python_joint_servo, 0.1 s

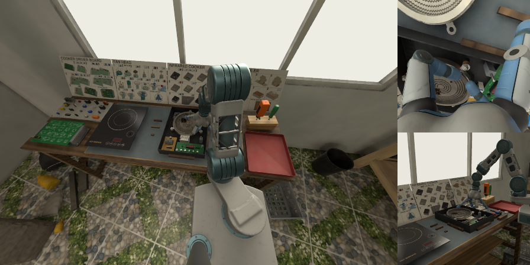R joints -31 20 18 127 -6 30 -131, 520 182 75, 7 10 -99, -83 56 0, 19, tips 0 -19 128, 124 0 138, 0 19 128, -124 0 139. Torso joints 580. Base. Head 3 55. Camera 12 167 761, 57 3 -82, 5 -100 0
arm.servo_j([-0.549, 0.349, 0.319, 2.218, -0.100, 0.516, -2.293])
arm.gripper.move(0.019)
arm.move_thumb(0.000, -0.019, 0.128)
arm.move_index(0.124, 0.000, 0.138)
arm.move_middle(0.000, 0.019, 0.128)
arm.move_ring(-0.124, 0.000, 0.139)
torso.move(0.580)
base.move(0.000, 0.000, 0.000)
head.move(0.054, 0.961)

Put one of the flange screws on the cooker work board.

arm.servo_j([-0.584, 0.399, 0.336, 2.210, -0.101, 0.508, -2.310])
arm.move_ring(-0.123, 0.000, 0.138)
head.move(0.053, 0.959)
